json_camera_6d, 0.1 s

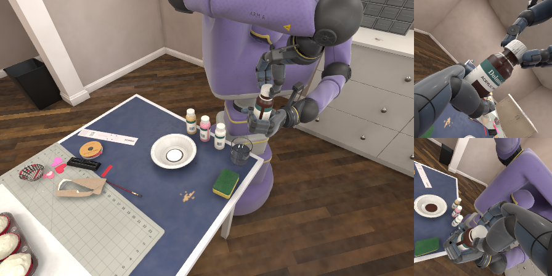R 146 -120 510, -1 69 73, -24 -71 66, 24, tips 17 19 105, 26 59 106, 7 59 106. L 104 -56 582, -98 -18 9, 20 -71 68, 1, tips 18 -16 106, 26 -32 88, 7 -32 88. Camera 689, 1 -69 -72
{"right": {"position": [0.146, -0.120, 0.510], "rotation": [-0.970, 0.169, -0.177, -0.244, -0.706, 0.664], "gripper": 0.024, "thumb": [0.017, 0.019, 0.105], "index": [0.026, 0.059, 0.106], "middle": [0.007, 0.059, 0.106]}, "left": {"position": [0.104, -0.056, 0.582], "rotation": [0.057, -0.680, -0.731, 0.199, -0.709, 0.676], "gripper": 0.001, "thumb": [0.018, -0.016, 0.106], "index": [0.026, -0.032, 0.088], "middle": [0.007, -0.032, 0.088]}}

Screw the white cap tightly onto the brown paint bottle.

{"right": {"position": [0.146, -0.116, 0.514], "rotation": [-0.990, 0.090, -0.105, -0.137, -0.718, 0.682], "gripper": 0.009, "thumb": [0.021, 0.047, 0.096], "index": [0.026, 0.040, 0.098], "middle": [0.007, 0.048, 0.103]}, "left": {"position": [0.105, -0.056, 0.582], "rotation": [0.057, -0.680, -0.731, 0.190, -0.711, 0.677], "gripper": 0.000, "thumb": [0.019, -0.028, 0.105], "index": [0.026, -0.024, 0.078], "middle": [0.007, -0.024, 0.078]}}
